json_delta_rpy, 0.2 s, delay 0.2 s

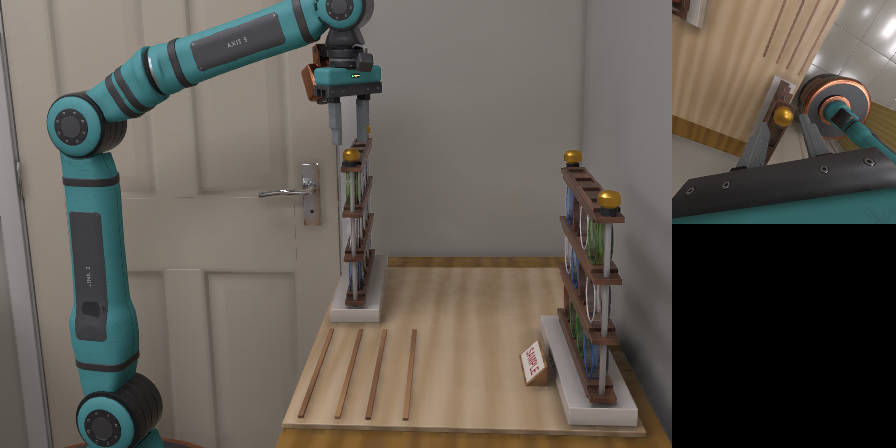R 563 37 350, 0 1 -100, -62 -78 0, 42. Camera 1047 -1423 560, -32 92 -23, 95 32 -3

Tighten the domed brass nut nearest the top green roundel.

{"arm": {"position": {"x": -0.3, "y": -0.1, "z": -1.6}, "rotation": {"roll": 0.0, "pitch": 0.0, "yaw": 0.8}}}
